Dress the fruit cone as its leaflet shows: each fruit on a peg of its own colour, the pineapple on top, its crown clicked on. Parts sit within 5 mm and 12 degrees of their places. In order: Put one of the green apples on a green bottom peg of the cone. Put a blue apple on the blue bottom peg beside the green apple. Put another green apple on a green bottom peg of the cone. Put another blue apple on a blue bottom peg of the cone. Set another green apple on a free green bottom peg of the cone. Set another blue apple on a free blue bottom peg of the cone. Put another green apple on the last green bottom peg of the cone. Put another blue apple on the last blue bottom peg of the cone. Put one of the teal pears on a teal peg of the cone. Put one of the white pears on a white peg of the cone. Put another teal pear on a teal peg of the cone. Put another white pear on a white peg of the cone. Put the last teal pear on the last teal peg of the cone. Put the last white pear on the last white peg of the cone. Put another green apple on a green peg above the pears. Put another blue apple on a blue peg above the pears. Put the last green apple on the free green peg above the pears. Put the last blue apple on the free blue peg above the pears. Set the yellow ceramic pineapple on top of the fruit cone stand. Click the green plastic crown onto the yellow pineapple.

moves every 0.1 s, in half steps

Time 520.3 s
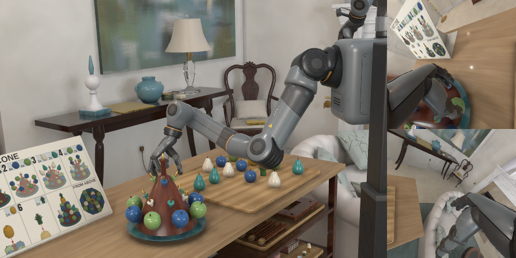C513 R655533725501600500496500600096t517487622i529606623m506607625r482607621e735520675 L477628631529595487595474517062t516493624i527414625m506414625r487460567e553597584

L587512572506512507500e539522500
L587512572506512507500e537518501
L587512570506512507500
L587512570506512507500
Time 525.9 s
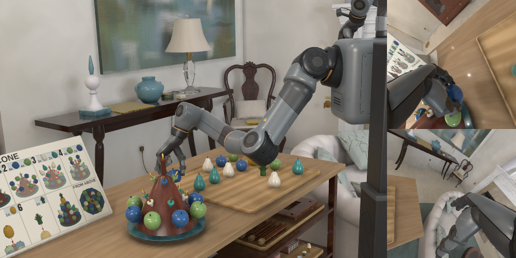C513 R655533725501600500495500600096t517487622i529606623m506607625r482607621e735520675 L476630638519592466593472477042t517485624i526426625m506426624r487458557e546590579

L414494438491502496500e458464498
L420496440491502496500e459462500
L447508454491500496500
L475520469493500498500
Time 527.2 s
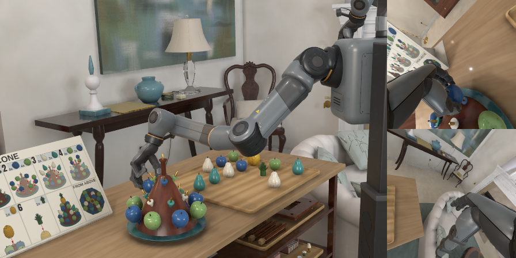C513 R655533725501600500496500600096t517487622i529606623m506607625r482607621e735520675 L459633623522588458592467478042t517485624i526426625m506426624r487458557e538584580

L508532490
L507530488
L507528488
L506522490
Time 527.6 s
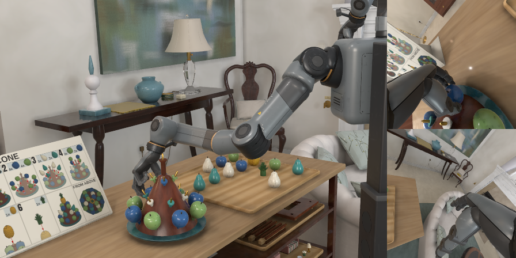C513 R655533725501600500495500600096t517487622i529606623m506607625r482607621e735520675 L460639620522588457591466478042t517485624i526426625m506426624r487458557e541585578

L503512495
hold
hold
L500504500t501492499i500504499m500504499
L500502500500502500500t500501500i500501500m500501500
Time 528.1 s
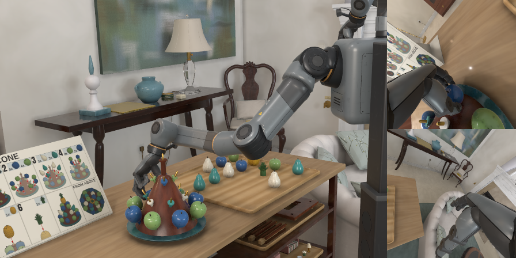C513 R655533725501600500495500600096t517487622i529606623m506607625r482607621e735520675 L461640619522588457591466478042t517485624i526426625m506426624r487458557e541586578

L500502500501502498500i500499500m500499500
L500502500501502498500t500501500i500498500m500498500
Lt500501500i500497500m500497500
L500500500500504500500t500502500i500497500m500497500
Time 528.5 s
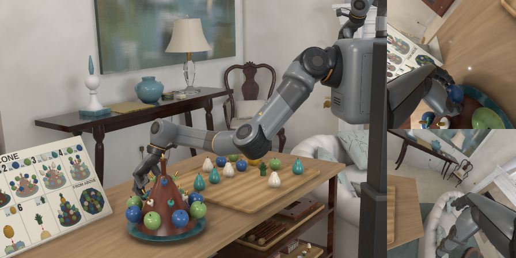C513 R655533725501600500495500600096t517487622i529606623m506607625r482607621e735520675 L461640620523588457591465476047t517488624i526424625m506423625r487458557e541585578

L499492504t500508500i501491500m500491500r500501503
L496486507500500500500t500506500i501491500r500501505
L493476512501496502500t500503500m500494500r500502506
L494464516501494502500r500501506
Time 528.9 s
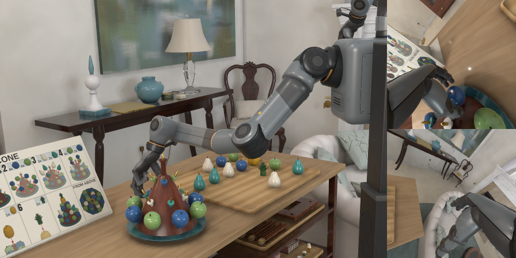C513 R655533724501600500495500600096t517487622i529606623m506607625r482607621e735520675 L460637621522588457591465476062t517494624i527415625m506415625r487460562e540585579

L502440522507502504500t500499500
L514428529514512505500
L539456548518518506500r500500501
L562494571520518505500
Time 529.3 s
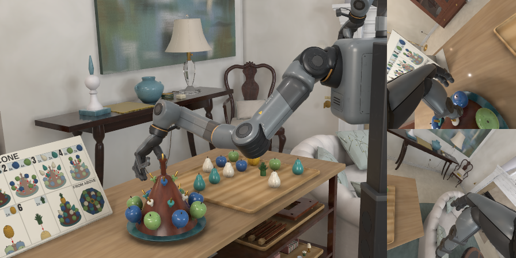C513 R655533724501600500495500600096t517487622i529606623m506607625r482607621e735520675 L463625629516592464590471467062t517493624i527414625m506414625r487460566e541585576

L571514581518516504500e530524494
L570516585518516504500
L569518583520518505500
L569516583520518505500
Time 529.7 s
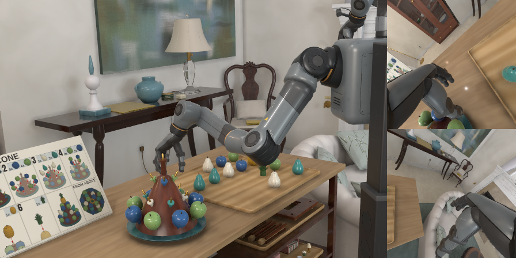C513 R655533725501600500496500600096t517487622i529606623m506607625r482607621e735520675 L478628647509597476585480452062t517493624i527414625m506414625r487460566e548591576

L569514581520518505500
L569516581520518505500
L569520581519516503500
L563522576519516503500
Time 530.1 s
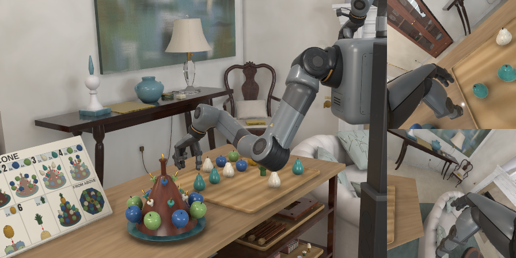C513 R655533724501600500496500600096t517487622i529606623m506607625r482607621e735520675 L494631665503599490579491439062t517493624i527414625m506414625r487460566e555596578

L544530550518514504500
L523536523513510503500
L508530506507506502500
L500516500
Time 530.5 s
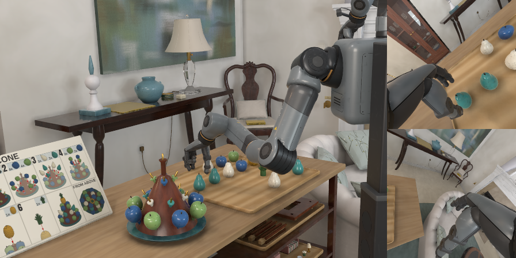C513 R655533724501600500495500600096t517487622i529606623m506607625r482607621e735520675 L500637673500600499574499432062t517493624i527414625m506414625r487460566e560598578

hold
L500502500
hold
L500502500
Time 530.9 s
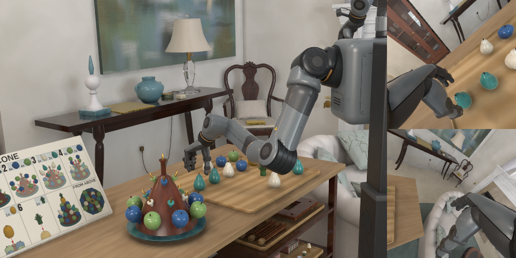C513 R655533725501600500495500600096t517487622i529606623m506607625r482607621e735520675 L500638673500600499573499432062t517493624i527414625m506414625r487460566e560598578

L500506500t500497500i500502500m500503500
L500528500502502499500t500495500i500505500m500505500
L500550500m500505500
L500560500t500496500i500505500m500505500
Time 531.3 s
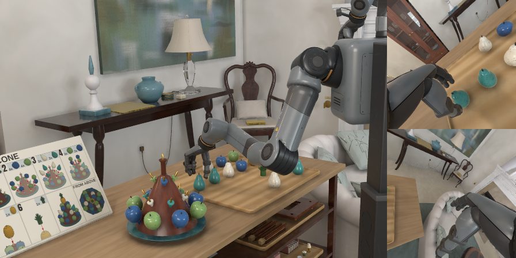C513 R655533724501600500495500600096t517487622i529606623m506607625r482607621e735520675 L500643673500600500573500432054t517489624i527418625m506418625r487460566e561599578

L501556502t500496500i500505500m500505500
L501542502t500496500i500505500m500505500
L500524500t500496500i500505500m500505500
L500512500t500501500i500505500m500505500
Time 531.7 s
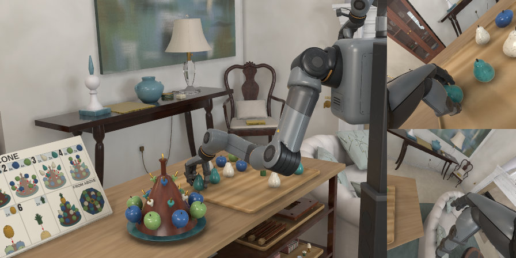C513 R655533725501600500496500600096t517487622i529606623m506607625r482607621e735520675 L500652673500600500573500431044t517485624i526424625m506424625r487460566e563600580

Li500502500m500505500
Lt500496500m500501500
Lt501487499i500503499m500502499r500499498
Lt501481497i500507498m500504498r500500497
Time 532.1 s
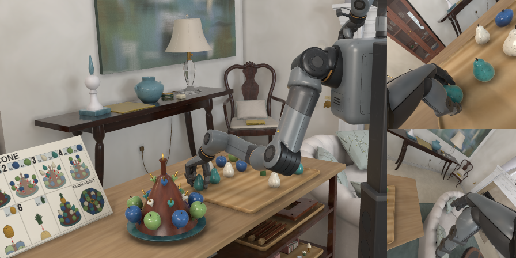C513 R655533725501600500496500600096t517487622i529606623m506607625r482607621e735520675 L500652673500600500573500432042t517485624i526425625m506426625r487460566e563600580

Lm500506498r500500497
Lt501484497i499510499m500508498r500500497
Lr500500497
L499498498r500500497
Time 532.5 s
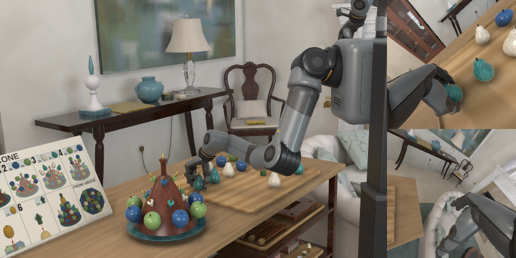C513 R655533725501600500496500600096t517487622i529606623m506607625r482607621e735520675 L500652673500600500573500432040t517483623i526426625m506426624r487460562e563600580

L494478493498500501500r500500497e487492489
L485456483497498503500e481486482
L470450462493496506500r500499498
L453452440488494511500
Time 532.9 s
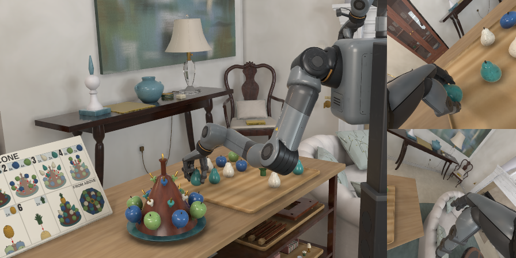C513 R655533725501600500496500600096t517487622i529606623m506607625r482607621e735520675 L498646670499600498574500432040t517483623i526426625m506427624r487460559e560598576

L444454430487494514500
L445456425487492512500r500499499
L455456423485492512500
L469454419485492514500
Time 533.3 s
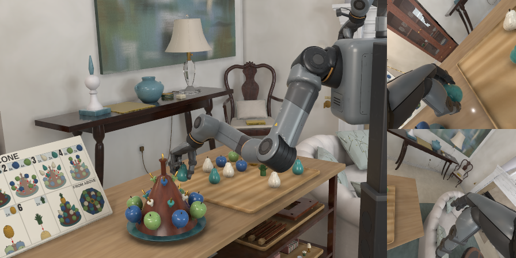C513 R655533725501600500495500600096t517487622i529606623m506607625r482607621e735520675 L485634652489598486578500437040t517483623i526426625m506427624r487458557e557593569

L484452415485492514500
L502454411485492514500
L516456411485494514500
L527458412485494514500e542466437
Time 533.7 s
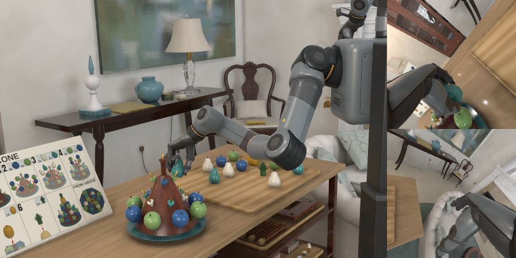C513 R655533725501600500495500600096t517487622i529606623m506607625r482607621e735520675 L483623633478595475581503441040t517483623i526426625m506427624r487458557e563587556

L534460415487492512500e546462438
L533466419487492512500
L519486439490494509500
L505508464491496506500e533502491
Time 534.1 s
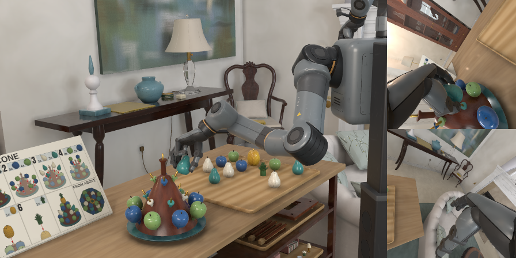C513 R656533724501600500495500600096t517487622i529606623m506607625r482607621e735520675 L489615615471590466583506445040t517483623i526426625m506427624r487458557e573581545

L499514482e525516508
L498510492e517516510
L499504498499500502500
hold
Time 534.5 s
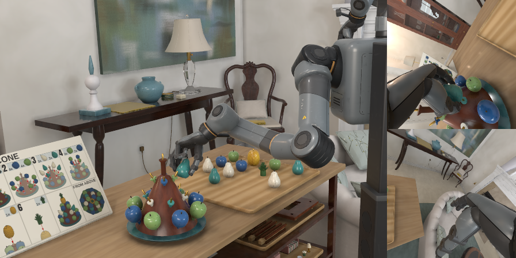C513 R655533725501600500495500600096t517487622i529606623m506607625r482607621e735520675 L488617613470588463583506445040t517483623i526426625m506427624r487458557e578584547

hold
hold
L494518493
L491530488
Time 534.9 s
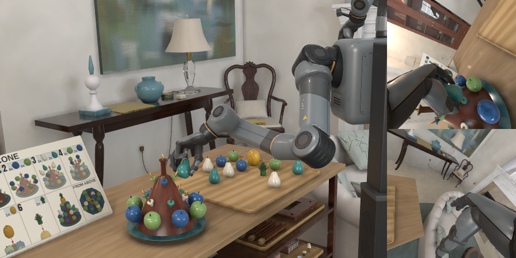C513 R655533725501600500496500600096t517487622i529606623m506607625r482607621e735520675 L488618612469588463583506445040t517483623i526426625m506427624r487458557e578584547

L492532486
L493530487
L491528490
L494522491
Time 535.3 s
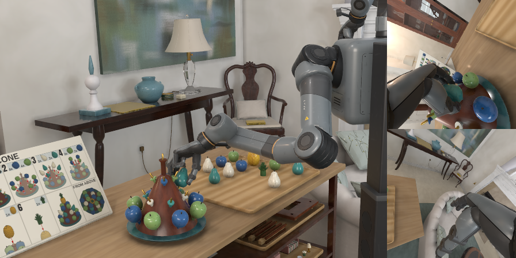C513 R655533724501600500496500600096t517487622i529606623m506607625r482607621e735520675 L486624610470588463583506445040t517483623i526426625m506427624r487458557e580584547

L497514495
hold
hold
L500504500502498499500t501492499i500505499m500504499
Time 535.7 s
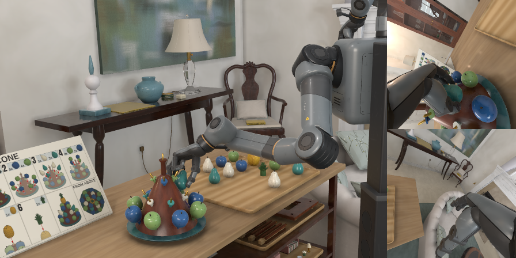C513 R656533725501600500496500600096t517487622i529606623m506607625r482607621e735520675 L486626609469588463583506445040t517483623i526426625m506427624r487458557e580584547

Lt500501500i500501500m500501500
L500502500500496500500i500499500m500499500
Lt500501500i500498500m500498500
L500502500501498502500t500501500i500497500m500497500
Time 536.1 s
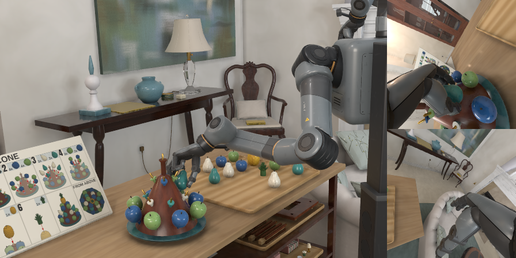C513 R655533725501600500496500600096t517487622i529606623m506607625r482607621e735520675 L486626609470588463585506447044t516485624i526425625m506425625r487458557e580585548

L500500500502498501500t500502500i500497500m500497500
L503494503t500507500i501491500m500491500r500501504
L506486507500500500500i501491500m500490500r500501505
L510478516498504499500m500493500r500501505
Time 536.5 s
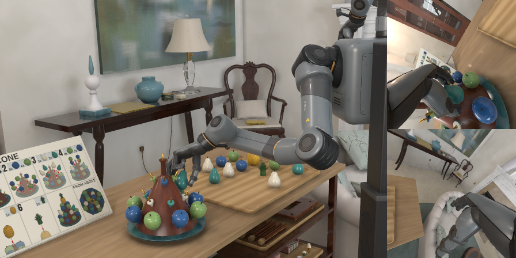C513 R655533724501600500495500600096t517487622i529606623m506607625r482607621e735520675 L486624610470588464585507448057t516491624i527416625m506417625r487459560e580585548

L519474526499506496500r500501505
L535476547503504495500r500501504
L549482568507500494500r500500503
L557496582509498494500r500500502e484530535
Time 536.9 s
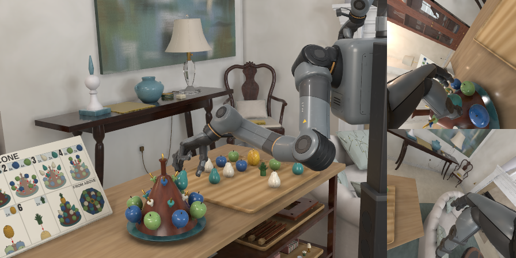C513 R655533724501600500495500600096t517487622i529606623m506607625r482607621e735520675 L492619617472589466584506446062t516493623i527414625m506414625r487460565e579588550

L560510588510498491500e484534543
L560516588510498491500e490536548
L561516585510498491500e490534550
L565518582510498491500e483524539
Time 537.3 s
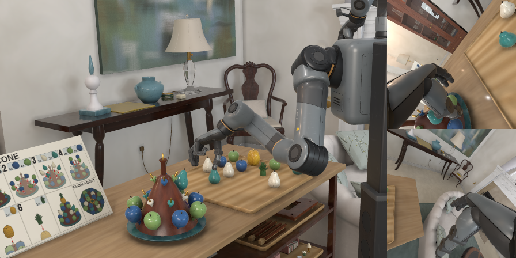C513 R655533725501600500496500600096t517487622i529606623m506607625r482607621e735520675 L508621639478594473585504448062t516493623i527414625m506414625r487460567e577595560

L570518579510498491500e482518534
L576518571512498491500e497520536
L583518565512498491500e509522535
L590518559512498491500e496512524
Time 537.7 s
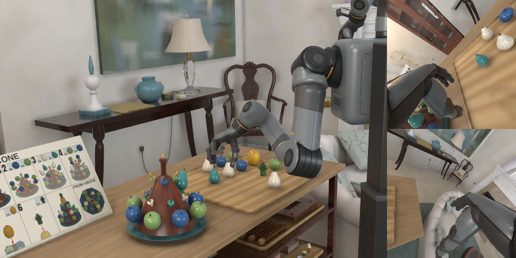C513 R655533725501600500496500600096t517487622i529606623m506607625r482607621e735520675 L525625655485597480586503449062t516493623i527414625m506414625r487460567e576599568

L592516552512498491500e499510521
L594518544510498491500e514512521
L597518539510498491500e502508516
L600518536510498491500e504506514
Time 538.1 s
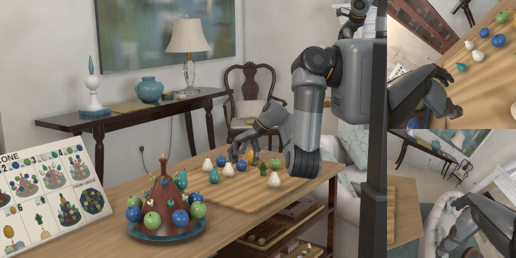C513 R655533725501600500496500600096t517487622i529606623m506607625r482607621e735520675 L547628666491599488587502451062t516493623i527414625m506414625r487460567e577601571

L601518531510498491500e508508516
L601520531512498491500e503510520
L592524530510498491500e507510519
L561532519508500492500e513506509
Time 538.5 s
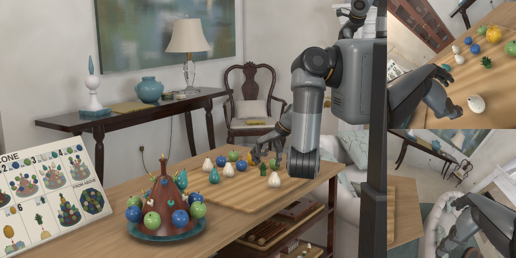C513 R655533725501600500496500600096t517487622i529606623m506607625r482607621e735520675 L569632672497600496588501453062t516493623i527414625m506414625r487460567e578603575

L529538509507500494500e509500496
L511528501
L502514499501500498500
L500506500
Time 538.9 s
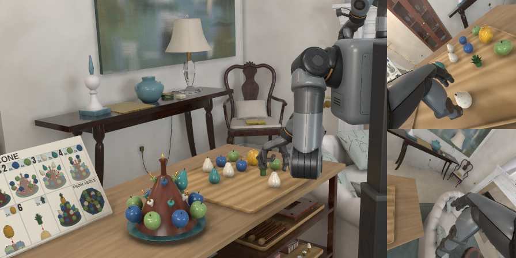C513 R655533724501600500495500600096t517487622i529606623m506607625r482607621e735520675 L573637674500600499588500453062t516493623i527414625m506414625r487460567e580603574

hold
hold
hold
L499526502t500497500i500502500m500503500
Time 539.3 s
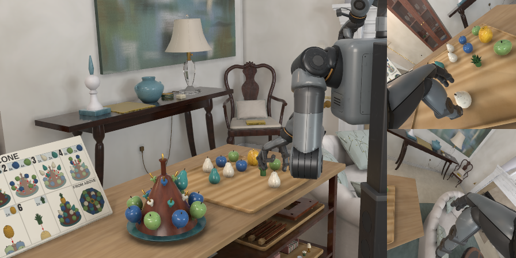C513 R655533725501600500495500600096t517487622i529606623m506607625r482607621e735520675 L573637674500600499588500453062t516493623i527414625m506414625r487460567e580603574

L499552502t500495500i500504500m500505500
L499560502t500495500m500505500
L499554502t500495500i500504500m500505500
L501540502t500496500i500504500m500505500
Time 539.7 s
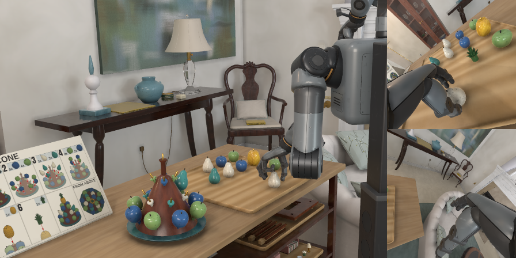C513 R655533725501600500495500600096t517487622i529606623m506607625r482607621e735520675 L573649674500600499588500453052t516488623i527418625m506420625r487460567e580603574

L500524500t500496500i500505500m500505500
L500512500502500499500t500496500i500505500m500505500
Lt500496500i499506500m500505500
Lt500501500i499506500m500501500
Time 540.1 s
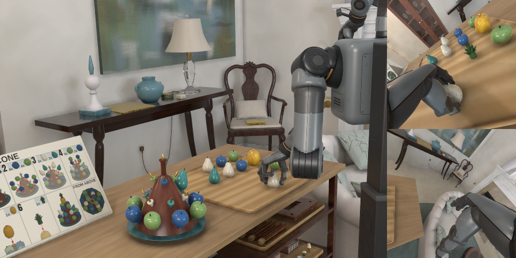C513 R655533724501600500495500600096t517487622i529606623m506607625r482607621e735520675 L573652675500600500588500453043t516484624i526424625m506425625r487460567e580603574

Li499506500
Lt501496499i500502499m500502499
Lt501488499i500503499m500505499r500500498
Lt502482498i500505499m500508498r500500497
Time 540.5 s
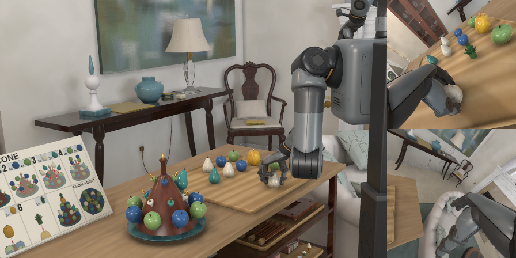C513 R655533725501600500496500600096t517487622i529606623m506607625r482607621e735520675 L573652674500600500588500453041t517484623i526426625m506426624r487460566e580603574

Li499507499r500500497
L499498498500498500500t501483497i499509498m500509497r500500497
L492480494500496500500t501484497r500500497
L478460485502492501500r500500497e495494489
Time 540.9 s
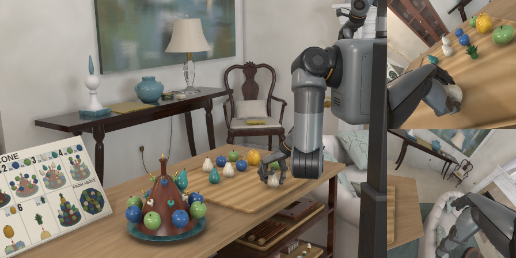C513 R655533725501600500496500600096t517487622i529606623m506607625r482607621e735520675 L572650674500600499589500454039t517483624i526427625m506427624r487460562e580603573

L453458469505482505500m500509498r500500497e493486473
L428466453508472508500e498480459
L417470445509470510500r500499497
L417472443508468508500
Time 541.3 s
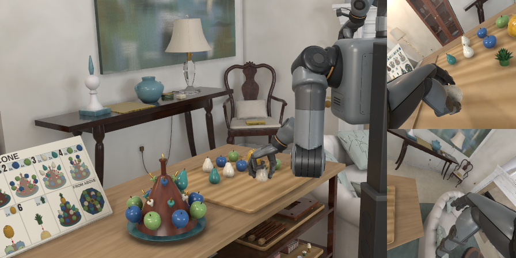C513 R655533724501600500495500600096t517487622i529606623m506607625r482607621e735520675 L558641665495600505595506471039t517483623i526427624m506427625r487460559e579599566

L417474443510468508500
L417474443511468510500r500499499e505478466
L420474438509468510500e500478467
L423474433509466510500e495474466
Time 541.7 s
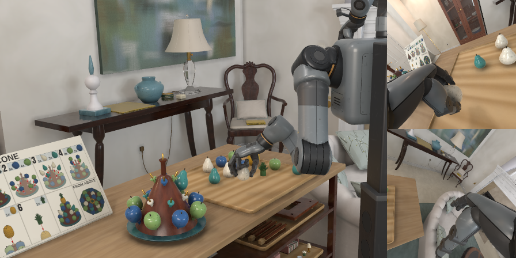C513 R655533725501600500496500600096t517487622i529606623m506607625r482607621e735520675 L539635653487599510599514495039t517483623i526427624m506427625r487458557e581594557

L428472430509466510500e491470465
L433474426509466510500e501470465
L439474423509466510500e516472467
L442472420509468510500e522472467
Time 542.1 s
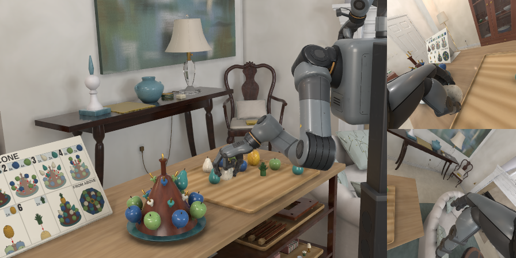C513 R655533725501600500495500600096t517487622i529606623m506607625r482607621e735520675 L523628637477597512595520522039t517483623i526427624m506427625r487458557e581587549

L447474415509468510500e506460461
L452474411508466508500e507458463
L456474410508466508500e525464471
L459476407509468510500e539470475
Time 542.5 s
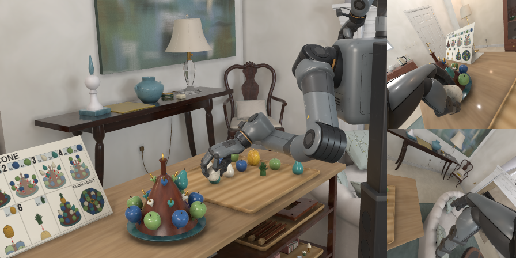C513 R655533724501600500495500600096t517487622i529606623m506607625r482607621e735520675 L511622618468594512585523547039t517483623i526427624m506427625r487458557e585579542

L462474409509468510500e542474479
L464474408508468508500e540478486
L464476408508468508500e535482491
L464482416508470508500e526490495
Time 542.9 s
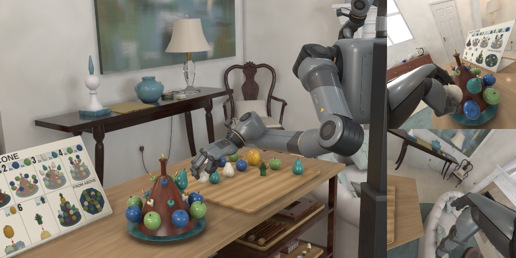C513 R655533725501600500495500600096t517487622i529606623m506607625r482607621e735520675 L504616600460591511572524565039t517483623i526427624m506427625r487458557e594574538

L469498444506476507500e509504504
L479514475503482505500e496516509
L488516493501490504500
L494508500501496502500
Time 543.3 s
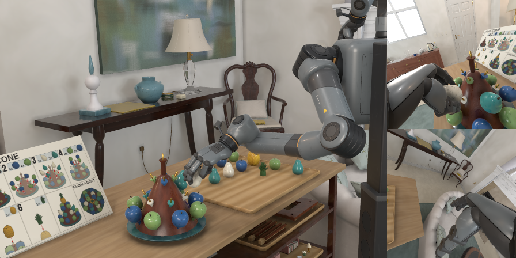C513 R655533724501600500495500600096t517487622i529606623m506607625r482607621e735520675 L497616589454589508559524577039t517483623i526427624m506427625r487458557e594576539

hold
L502502499
hold
hold
